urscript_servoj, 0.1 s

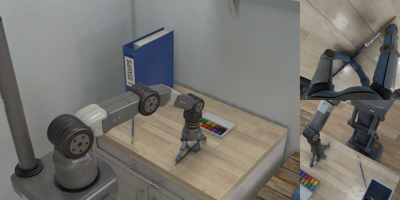R joints 7 81 43 0 56 84, 537 -65 862, 0 0 -100, -2 -100 0, 4, tips 0 -9 110, 92 0 112, 0 8 110, -90 0 114. Torso joints 334. Camera -482 -799 1892, 62 58 -53, 67 -74 -3
servoj([0.1282, 1.4130, 0.7504, 0.0028, 0.9785, 1.4584])
rq_move(246)
set_thumb([0.000, -0.009, 0.110])
set_index([0.092, 0.000, 0.112])
set_middle([0.000, 0.008, 0.110])
set_ring([-0.090, 0.000, 0.114])
set_torso([0.334])

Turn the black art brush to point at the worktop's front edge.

servoj([0.1271, 1.3748, 0.7844, 0.0030, 0.9815, 1.4594])
rq_move(255)
set_thumb([0.000, -0.006, 0.109])
set_index([0.087, 0.000, 0.116])
set_middle([0.000, 0.004, 0.107])
set_ring([-0.088, 0.000, 0.116])
